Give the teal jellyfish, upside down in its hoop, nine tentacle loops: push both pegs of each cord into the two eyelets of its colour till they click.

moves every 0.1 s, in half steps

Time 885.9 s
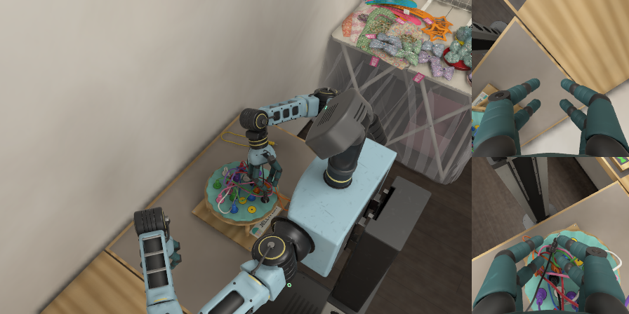C553 R526789448521587455409500458019t519483631i519517631m481518631r481483631e578762510 L450785378500600500402500481030t518523631i519477631m481477631r481523631e476732306

R503516458509544505500
R503522462510546503500
R502530468510546503500
R501534474510542501500
R502538482508532501500
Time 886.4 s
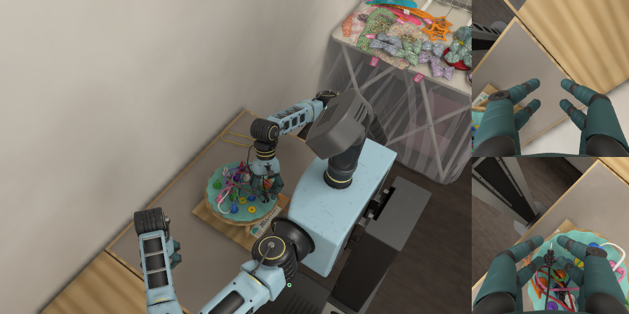C553 R525794440505590458401500489019t519483631i519517631m481518631r481483631e581764510 L450785378500600500402500481030t518523631i519477631m481477631r481523631e476732306

R503538490
R503528494
hold
hold
Rt500505500i500494500m500496500r500504500
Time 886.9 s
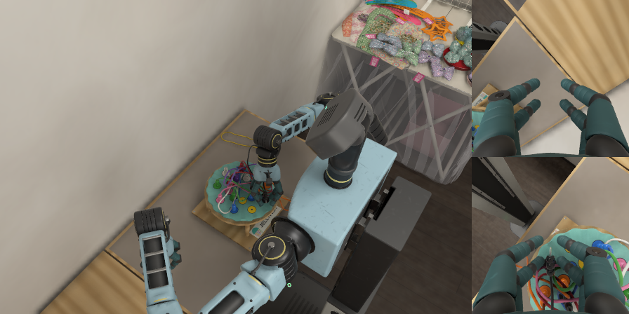C553 R525799439501591459400500497019t519483631i519517631m481518631r481483631e582766509 L450785378500600500402500481030t518523631i519477631m481477631r481523631e476732306

R504500500
Rt500505500r500504500
Rt500505500i500494499m500496500r500505500
Rt500505500i500494500m500496500
Rt500505500m500501500r500499500
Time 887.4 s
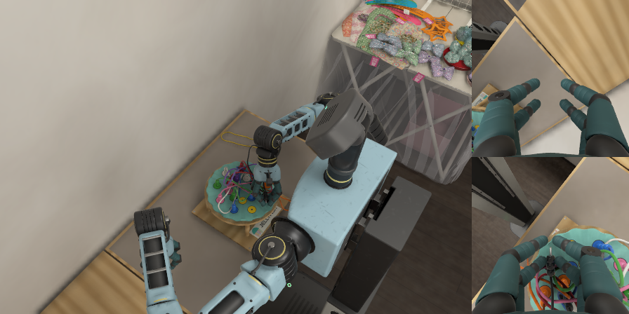C553 R526800439501591459400500497003t519490631i519510631m481514631r481487631e582766509 L450785378500600500402500481030t518523631i519477631m481477631r481523631e476732306

Rt500505500i500495500r500499500
Rt500501499i500498499m500497499r500504499
Rt500503498i500494497m500491497r500510497
Rt500507496i500488494m500485495r500516494
Rt500508497i500487494m500485495r500515494
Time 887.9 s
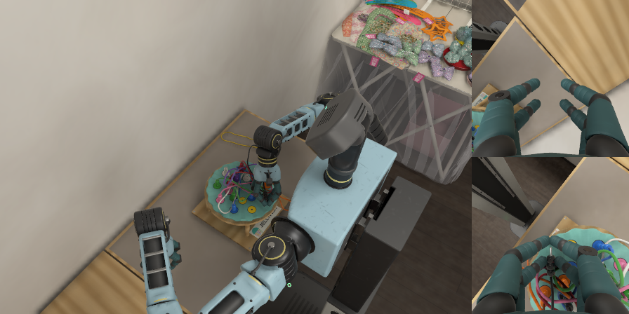C553 R526800439501591459400500497000t519493630i519506631m481514631r481488631e582766509 L450785378500600500402500481030t518523631i519477631m481477631r481523631e476732306

Rt500502499i500496498m500493498r500506498
Ri500497499r500506498
Ri500498499
hold
hold
R495500489506510501500
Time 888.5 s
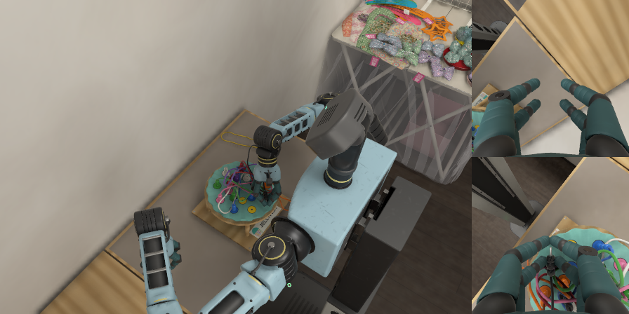C553 R526800439501591459400500497000t519493630i519506631m481513631r481487631e582766509 L450785378500600500402500481030t518523631i519477631m481477631r481523631e476732306

R489500478514522502500
R482504468520530500500
R478508463524536499500
R476516467527538497500
R476520469527540497500
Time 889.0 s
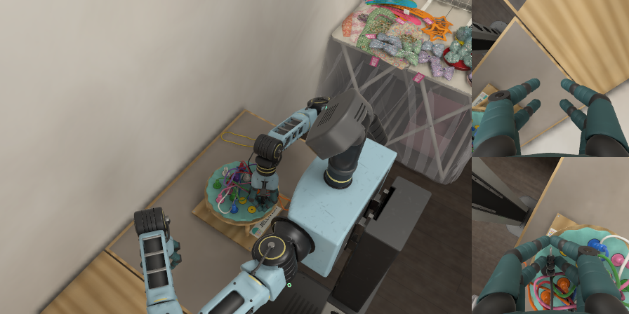C553 R522801434496596471401500515000t519493630i519506631m481513631r481487631e573768505 L450785378500600500402500481030t518523631i519477631m481477631r481523631e476732306

R477526475527540495500
R478530479527538495500
R480532481523532495500
R484530486517526496500t500501500
R489522491510516497500t500498500i500501499m500496498r500504498
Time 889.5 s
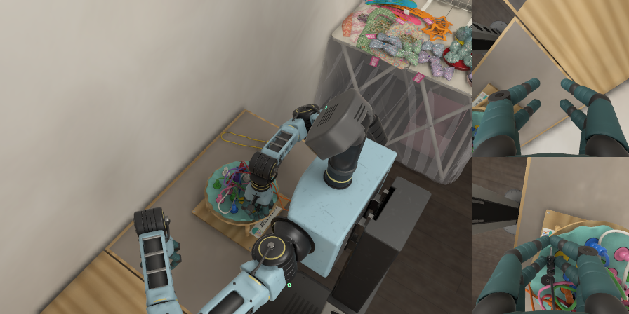C553 R517807430495599488407500538000t519493630i519506631m481513631r481487631e562770498 L450785378500600500402500481030t518523631i519477631m481477631r481523631e476732306

Rt500493500i500507500m500501499r500499499
Rt500490501i500511501m500504500r500496500
Rt500491501i500511501m500504500r500495500
Ri500507500
Rt500498500i500503500
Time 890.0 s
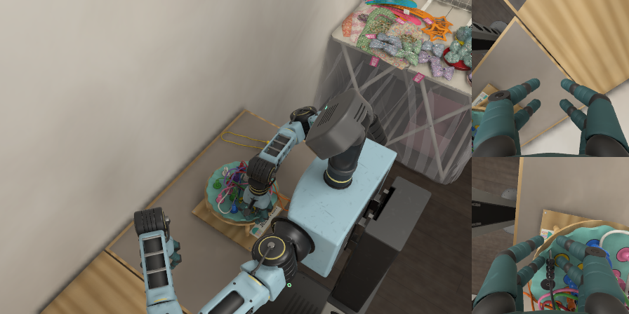C553 R516808429495599491409499541016t519483631i519516631m481517631r481484631e560771497 L450785378500600500402500481030t518523631i519477631m481477631r481523631e476732306

Rr500499500
hold
hold
R502498500498500500500
R505492507492500503500
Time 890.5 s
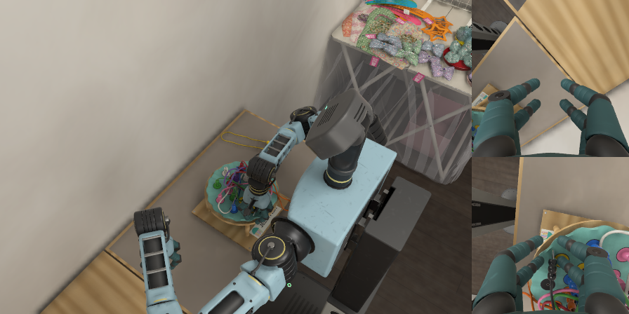C553 R516808429495599491409500541019t519482631i519518631m481518631r481482631e560771497 L450785378500600500402500481030t518523631i519477631m481477631r481523631e476732306

R508484513483498508500
R510478517479498509500
R511476522474496511500
R511476522474496511500
R511476522472496513500
